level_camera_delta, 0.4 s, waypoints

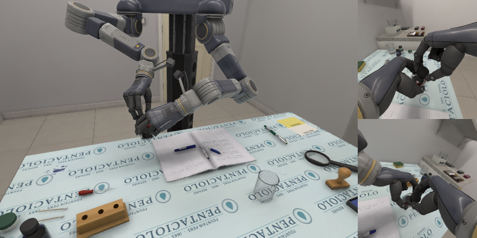R -110 306 559, 17 91 -37, -43 -27 -86, 22, tips 15 28 124, 23 66 126, 5 64 125, -10 43 56, -22 42 51. L -103 342 544, -52 79 32, 70 18 69, 38, tips 15 -20 124, 24 -73 125, 6 -74 125, -10 -43 56, -22 -42 51. Camera 483, 1 49 87, 100 -2 0

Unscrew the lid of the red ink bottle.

R499499500484412535487t500499500i500499500m500499500r500500500l500500500 L500500500500500500485t501470491i499514497m499517495r500500500l500500500
